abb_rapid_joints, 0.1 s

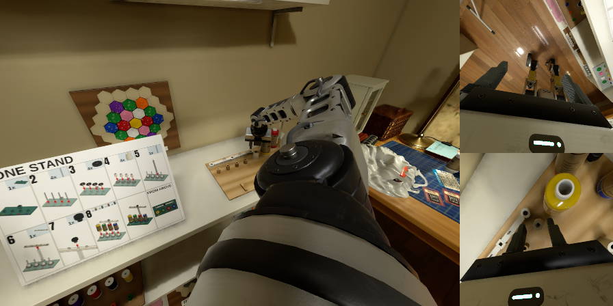R joints 57 98 -94 67 -92 41 53, 244 -769 75, 11 -40 -91, -96 -27 0, 42. L joints 134 42 -115 121 121 -81 69, 340 147 309, 0 0 -100, 0 -100 0, 110. Torso joints 465. Base. Head -66 35. Camera 76 -80 535, 33 -74 -58, -91 -41 0
T_ROB_R: MoveAbsJ [56.9,97.8,-94.0,66.8,-92.1,40.8,52.7], vmax, fine, tool0;
T_ROB_R: g_MoveTo 42.3;
T_ROB_L: MoveAbsJ [133.9,42.2,-114.6,121.2,120.6,-80.7,69.4], vmax, fine, tool0;
T_ROB_L: g_MoveTo 110.0;
Set_torso [465.4];
Set_base [0.0,0.0,0.0];
Set_head [-65.8,35.5];

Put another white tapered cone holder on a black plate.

T_ROB_R: MoveAbsJ [56.4,97.1,-94.6,66.1,-91.9,39.7,53.3], vmax, fine, tool0;
Set_base [0.2,0.1,0.0];
Set_head [-65.7,35.5];
